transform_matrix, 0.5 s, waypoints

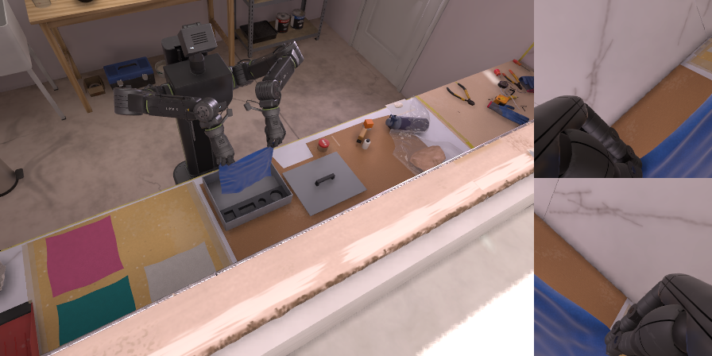R 568 -84 331, 0 5 -100, 100 7 0, 0, tips 13 37 105, 18 41 105, 7 43 108, -10 38 102, -24 40 92. L 568 87 332, 0 -5 -100, -100 6 0, 0, tips 13 -33 105, 18 -38 104, 5 -40 106, -11 -38 102, -24 -40 92. Base. Camera 1214 -343 1248, -47 31 -83, 47 88 7
right matrix: -0.066 0.998 -0.001 0.568 0.997 0.066 0.051 -0.084 0.051 0.002 -0.999 0.331; gripper: 0.000; thumb: 0.013 0.037 0.105; index: 0.018 0.041 0.105; middle: 0.007 0.043 0.108; ring: -0.010 0.038 0.102; little: -0.024 0.040 0.092
left matrix: -0.057 -0.998 -0.002 0.568 -0.997 0.057 -0.053 0.087 0.053 -0.001 -0.999 0.332; gripper: 0.000; thumb: 0.013 -0.033 0.105; index: 0.018 -0.038 0.104; middle: 0.005 -0.040 0.106; ring: -0.011 -0.038 0.102; little: -0.024 -0.040 0.092
base: 0.000 0.000 0.000

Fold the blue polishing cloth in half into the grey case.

right matrix: -0.065 0.998 -0.001 0.576 0.997 0.065 0.051 -0.084 0.051 0.002 -0.999 0.326; thumb: 0.016 0.063 0.093; index: 0.016 0.027 0.099; middle: 0.005 0.032 0.101; ring: -0.010 0.039 0.102
left matrix: -0.057 -0.998 -0.002 0.575 -0.997 0.057 -0.053 0.087 0.053 -0.001 -0.999 0.327; thumb: 0.015 -0.057 0.093; index: 0.016 -0.028 0.099; middle: 0.004 -0.031 0.102; ring: -0.011 -0.039 0.102; little: -0.023 -0.039 0.092
